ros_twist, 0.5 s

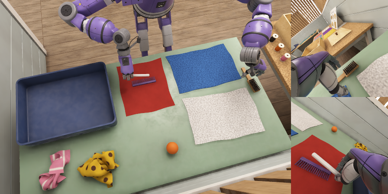R 404 -267 90, 0 1 -100, 100 -10 0, 8, tips 15 34 124, 21 57 126, 4 57 125, -13 54 122. L 563 370 107, -1 -1 -100, -7 -100 1, 64, tips 15 -7 125, 21 -86 126, 4 -86 125, -13 -87 121. Base. Camera 915 -310 1040, -36 9 -93, 23 97 1

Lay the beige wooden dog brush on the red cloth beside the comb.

right_twist: {linear: {x: -0.028, y: 0.074, z: -0.079}, angular: {x: 0.00, y: 0.00, z: 0.00}}
right_gripper: {position: 0.000}
right_thumb: {thumb_x: 0.002, thumb_y: -0.001, thumb_z: 0.002}
right_index: {index_x: 0.000, index_y: 0.000, index_z: 0.000}
right_middle: {middle_x: -0.001, middle_y: 0.002, middle_z: 0.002}
right_ring: {ring_x: 0.000, ring_y: 0.000, ring_z: 0.000}
left_twist: {linear: {x: 0.021, y: 0.099, z: -0.075}, angular: {x: 0.00, y: 0.00, z: 0.27}}
left_gripper: {position: 0.064}
left_thumb: {thumb_x: 0.000, thumb_y: 0.000, thumb_z: 0.000}
left_index: {index_x: 0.000, index_y: 0.000, index_z: 0.000}
left_middle: {middle_x: 0.000, middle_y: 0.000, middle_z: 0.000}
left_ring: {ring_x: 0.000, ring_y: 0.000, ring_z: 0.000}
cmd_vel: {linear: {x: 0.000, y: 0.000}, angular: {z: 0.000}}
